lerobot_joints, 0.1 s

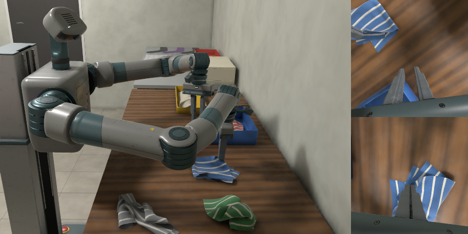R joints 85 23 -76 87 -92 94 66, 661 -62 59, 0 14 -99, -4 -99 -14, 2. L joints 89 34 -73 106 -84 99 -44, 579 125 124, 1 -13 -99, -90 44 -6, 25. Torso joints 567. Base. Camera 449 -1204 676, 2 93 -37, 100 -2 2
{"right_j1.pos": 84.9, "right_j2.pos": 23.1, "right_j3.pos": -76.2, "right_j4.pos": 87.1, "right_j5.pos": -91.9, "right_j6.pos": 94.1, "right_j7.pos": 65.5, "right_grip.pos": 2, "left_j1.pos": 89.3, "left_j2.pos": 34.3, "left_j3.pos": -73.0, "left_j4.pos": 106.0, "left_j5.pos": -84.3, "left_j6.pos": 99.0, "left_j7.pos": -43.7, "left_grip.pos": 19, "t1.pos": 567.4, "forward.pos": 0.0, "left.pos": 0.0, "turn_left.pos": 0.0}

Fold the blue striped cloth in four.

{"right_j1.pos": 84.3, "right_j2.pos": 25.7, "right_j3.pos": -74.7, "right_j4.pos": 89.3, "right_j5.pos": -90.5, "right_j6.pos": 93.1, "right_j7.pos": 65.6, "right_grip.pos": 0, "left_j1.pos": 89.4, "left_j2.pos": 32.2, "left_j3.pos": -73.7, "left_j4.pos": 104.1, "left_j5.pos": -85.0, "left_j6.pos": 99.1, "left_j7.pos": -54.7, "left_grip.pos": 19, "t1.pos": 567.5, "forward.pos": 0.0, "left.pos": -0.2, "turn_left.pos": 0.0}
